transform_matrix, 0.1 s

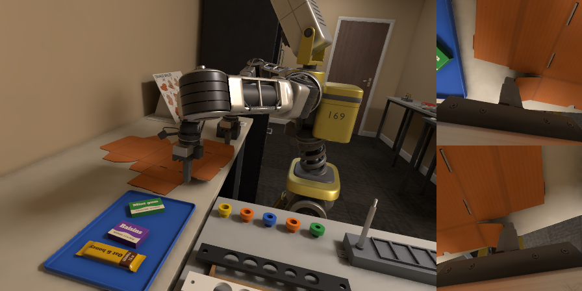R 325 -119 891, 0 -2 -100, -2 -100 2, 0. L 331 255 892, 0 1 -100, -2 -100 -1, 0. Base. Camera 7 909 1277, 31 -89 -34, -93 -36 9
right matrix: 1.000 -0.023 0.002 0.325 -0.023 -1.000 -0.019 -0.119 0.003 0.019 -1.000 0.891; gripper: 0.000
left matrix: 1.000 -0.018 -0.004 0.331 -0.018 -1.000 0.011 0.255 -0.005 -0.011 -1.000 0.892; gripper: 0.000
base: 0.000 0.000 0.000

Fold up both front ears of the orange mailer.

right matrix: 1.000 -0.023 0.004 0.325 -0.023 -1.000 0.013 -0.099 0.004 -0.013 -1.000 0.906
left matrix: 1.000 -0.018 -0.002 0.331 -0.018 -1.000 -0.014 0.235 -0.001 0.014 -1.000 0.906
